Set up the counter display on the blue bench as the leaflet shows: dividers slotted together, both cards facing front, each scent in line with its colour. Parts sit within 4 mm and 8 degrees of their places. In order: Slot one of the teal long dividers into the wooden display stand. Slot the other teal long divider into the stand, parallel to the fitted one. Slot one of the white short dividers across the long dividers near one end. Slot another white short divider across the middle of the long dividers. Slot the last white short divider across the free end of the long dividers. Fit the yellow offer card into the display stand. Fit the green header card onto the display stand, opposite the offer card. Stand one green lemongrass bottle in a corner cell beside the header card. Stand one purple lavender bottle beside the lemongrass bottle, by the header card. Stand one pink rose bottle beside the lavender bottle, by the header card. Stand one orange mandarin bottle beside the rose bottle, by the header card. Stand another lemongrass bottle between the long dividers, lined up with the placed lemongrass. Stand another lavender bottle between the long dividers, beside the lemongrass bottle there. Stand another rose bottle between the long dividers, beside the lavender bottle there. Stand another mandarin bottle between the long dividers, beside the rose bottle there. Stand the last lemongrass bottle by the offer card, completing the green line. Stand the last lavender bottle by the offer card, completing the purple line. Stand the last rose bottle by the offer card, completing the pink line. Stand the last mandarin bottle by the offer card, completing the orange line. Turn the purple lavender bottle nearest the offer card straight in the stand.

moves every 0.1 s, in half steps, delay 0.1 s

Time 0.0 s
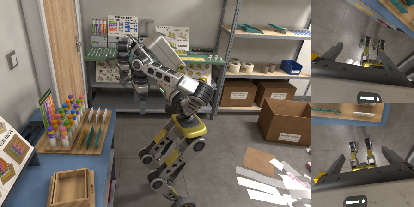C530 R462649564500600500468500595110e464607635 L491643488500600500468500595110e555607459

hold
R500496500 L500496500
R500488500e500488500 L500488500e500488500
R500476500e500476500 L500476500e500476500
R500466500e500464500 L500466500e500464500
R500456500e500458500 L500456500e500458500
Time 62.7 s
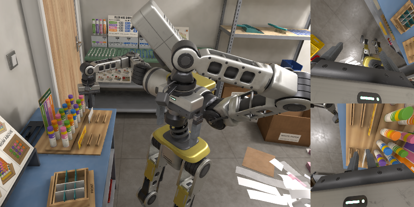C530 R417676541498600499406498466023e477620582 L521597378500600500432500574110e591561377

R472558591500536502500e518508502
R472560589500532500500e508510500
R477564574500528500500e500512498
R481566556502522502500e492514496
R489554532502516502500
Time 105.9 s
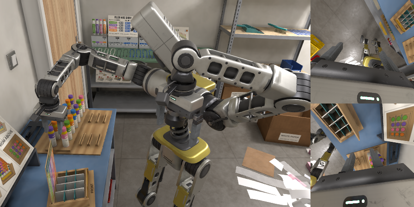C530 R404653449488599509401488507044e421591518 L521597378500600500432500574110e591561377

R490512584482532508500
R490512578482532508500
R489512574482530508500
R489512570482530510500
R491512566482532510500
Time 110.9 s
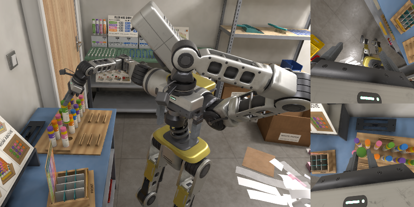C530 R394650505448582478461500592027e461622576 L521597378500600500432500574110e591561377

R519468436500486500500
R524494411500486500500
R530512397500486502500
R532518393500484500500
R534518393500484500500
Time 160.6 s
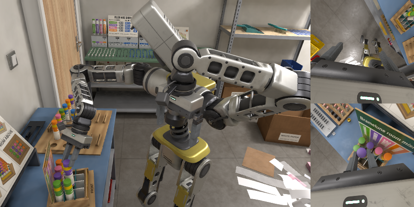C530 R426669416471582450413500550027e418615511 L521597378500600500432500574110e591560377

R494526498
R498534500
R502538500
R502540500
R500538500
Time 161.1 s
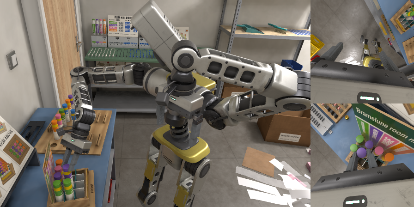C530 R425677416471582451413500550027e418620510 L521597378500600500432500574110e591560377

R500536500
R500526500e502506492
R500516500500500500510
R500506500500500500506
hold
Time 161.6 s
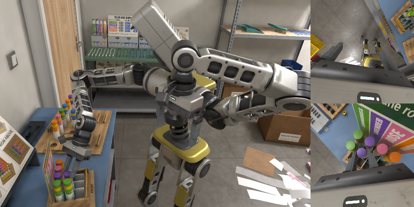C530 R425684416471582451413500550035e418622509 L521597378500600500432500574110e591560377

hold
hold
hold
hold
hold
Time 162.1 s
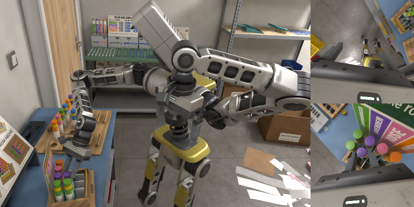C530 R425685416471582451413499550033e418622509 L521597378500600500432500574110e591560377

hold
R502486504
R504472512500500500511
R503452526
R497440540
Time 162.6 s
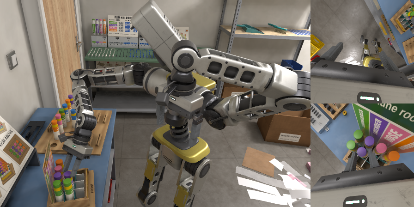C530 R425681417471582451413499550044e418620512 L521597378500600500432500574110e591560377

R481438562
R468448581500498500500
R458454589500496500500
R454458591500494500500
R452462595502492500500
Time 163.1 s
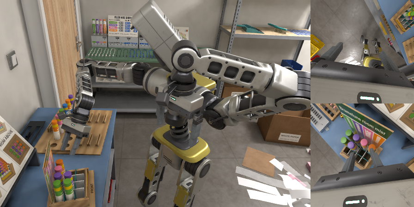C530 R418666437472582450412499548044e423612538 L521597378500600500432500574110e591560377

R452466595500492500500
R452472595500492500500
R452476597500492500500
R452482599500492500500
R452488599500492500500
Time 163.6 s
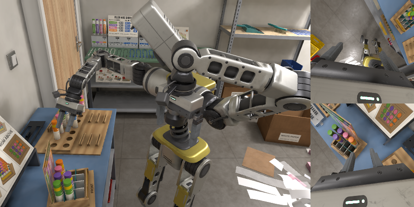C530 R406658462476582448409500542044e440610562 L521597378500600500432500574110e591560377

R450496601502492500500e557504551
R450504601502490500500e551510541 Le498502502
R452512599500490500500e547510531
R452518597500490500500
R452526597502490500500
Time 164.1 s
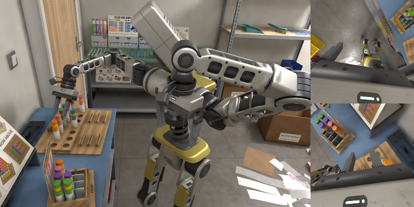C530 R393658489480582446406500535044e453612573 L521597378500600500432500574110e591560378

R452530597502492502500
R454532597500492502500
R456536593500492500500
R460544581500494500500
R467550567502494500500
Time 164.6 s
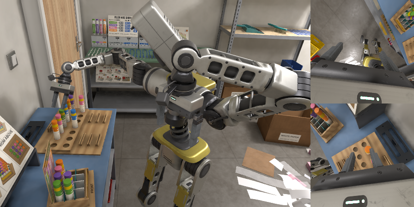C530 R381667515484582445404500528044e454612574 L521597378500600500432500574110e591560378

R479546540
R490536518502498502500
R498520506
R500506502
R500500500500500500500
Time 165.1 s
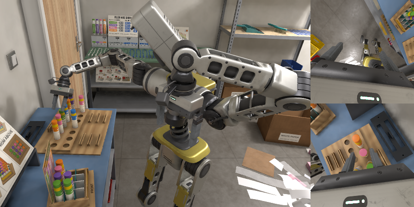C530 R377676522485582445403499525044e452612572 L521597378500600500432500574110e591560378

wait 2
R498510498
R498522496
R498534496
R500540496
R500536496
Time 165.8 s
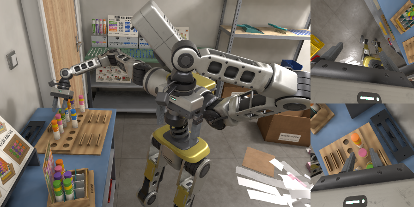C530 R377681521485582445403500525044e450612571 L521597378500600500432500574110e591560378

R498528498
R498514498
hold
hold
R500500500500500500479
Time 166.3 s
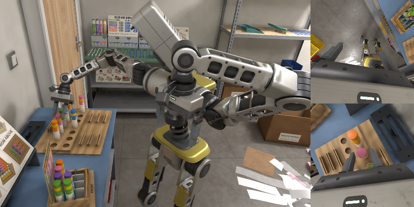C530 R377686521485582445403500525044e448612570 L521597378500600500432500574110e591560378

hold
hold
hold
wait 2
R502486500
R502472500e514506508
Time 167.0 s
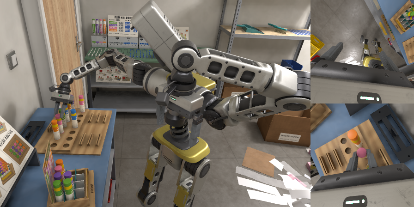C530 R377685521485582445403499525027e449612570 L521597378500600500432500574110e591560378

R504458498
R512450498
R538452497
R562458491498502500500
R575464468498506500500
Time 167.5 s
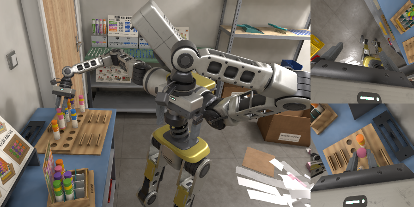C530 R384674520485582445403499526027e458613576 L521597378500600500432500574110e591560377

R573468443500508500500
R554476415500510500500
R536482399498510498500e484494492
R526488391498508498500e460498481
R522490390500508500500e445498473
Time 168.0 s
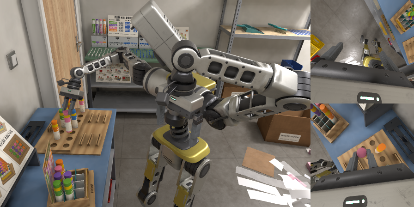C530 R397668498480582446406500534027e459611576 L521597378500600500432500574110e591560378

R524490390500508500500
R528490391498508498500
R532490393498510498500
R536490395500510500500
R542490397500510500500
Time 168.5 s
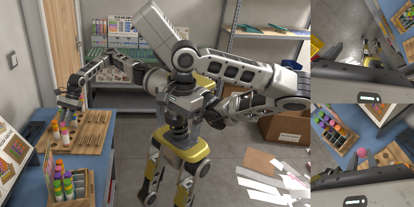C530 R405665469476582448409500541027e442611565 L521597378500600500432500574110e591560378

R548490401498510500500
R554490403498512500500
R556490405500510498500e434498407
R556494407500508498500
R550500409500506500500
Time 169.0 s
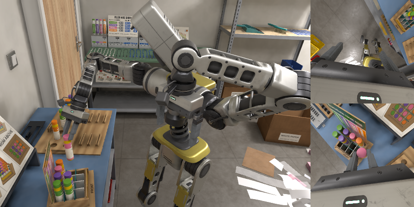C530 R418663443472582450412500548027e425611542 L521597378500600500432500574110e591560378

R538514415
R520524424498502500500
R505528444
R495524468
R496514486
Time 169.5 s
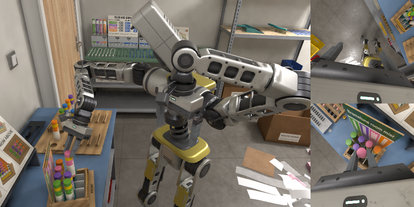C530 R423668426471582450413500550027e419615522 L521597378500600500432500574110e591560377

hold
hold
hold
R496504500502500500500
R492512500
R494526500502500502500
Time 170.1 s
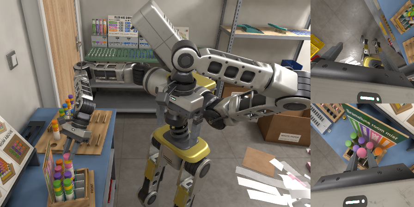C530 R422670425471582451413500550027e419616521 L521597378500600500432500574110e591560377

R498536500
R500540500e500512494
R500540500e500510496
R500538500
R502536500
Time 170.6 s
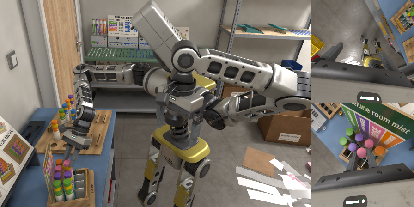C530 R422680425470582451413499550027e419619520 L521597378500600500432500574110e591560378

R500526500
R500516500500500500510
R500506500500500500506
hold
hold
